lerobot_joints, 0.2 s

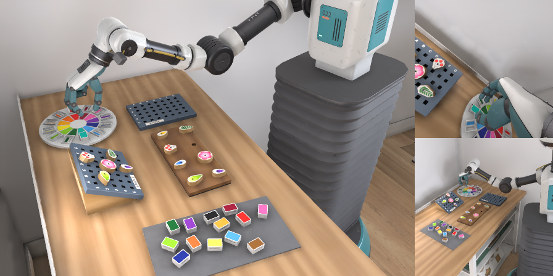R joints 63 10 58 1 -79 7, 710 -346 125, 1 0 -100, 97 -23 1, 28, tips 15 25 124, 24 68 125, 6 69 125, -10 39 65, -22 39 58. Torso joints 274. Base. Camera 1093 571 703, -55 -60 -58, -74 67 1
{"j1.pos": 62.9, "j2.pos": 10.2, "j3.pos": 58.1, "j4.pos": 1.3, "j5.pos": -78.5, "j6.pos": 6.9, "grip.pos": 29, "thumb_x.pos": 14.8, "thumb_y.pos": 25.4, "thumb_z.pos": 123.9, "index_x.pos": 24.0, "index_y.pos": 68.2, "index_z.pos": 124.9, "middle_x.pos": 5.8, "middle_y.pos": 69.0, "middle_z.pos": 125.4, "ring_x.pos": -9.8, "ring_y.pos": 39.5, "ring_z.pos": 65.1, "little_x.pos": -21.5, "little_y.pos": 39.3, "little_z.pos": 58.3, "t1.pos": 274.3, "forward.pos": 0.0, "left.pos": 0.0, "turn_left.pos": 0.0}

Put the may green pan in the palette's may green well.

{"j1.pos": 61.1, "j2.pos": 7.7, "j3.pos": 64.1, "j4.pos": -0.4, "j5.pos": -83.5, "j6.pos": 7.4, "grip.pos": 29, "thumb_x.pos": 15.0, "thumb_y.pos": 26.0, "thumb_z.pos": 124.0, "index_x.pos": 23.8, "index_y.pos": 67.7, "index_z.pos": 124.8, "middle_x.pos": 5.8, "middle_y.pos": 68.9, "middle_z.pos": 125.4, "ring_x.pos": -9.8, "ring_y.pos": 40.2, "ring_z.pos": 65.4, "little_x.pos": -21.6, "little_y.pos": 39.4, "little_z.pos": 59.7, "t1.pos": 274.3, "forward.pos": 0.0, "left.pos": 0.0, "turn_left.pos": 0.0}
